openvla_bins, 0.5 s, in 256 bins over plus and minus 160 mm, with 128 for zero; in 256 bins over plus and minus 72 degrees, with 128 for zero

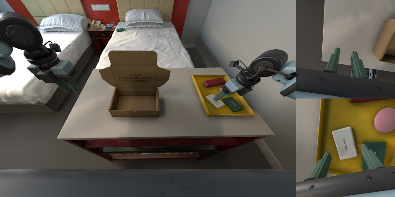R 372 -12 508, -7 49 87, 92 -31 25, 68. L -311 -35 411, 1 62 78, 100 1 -2, 26. Base. Head 0 52. Camera 1274, 0 -62 -78

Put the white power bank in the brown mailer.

126 144 157 128 128 128 158 129 128 128 128 128 128 61 128 128 128 128 128
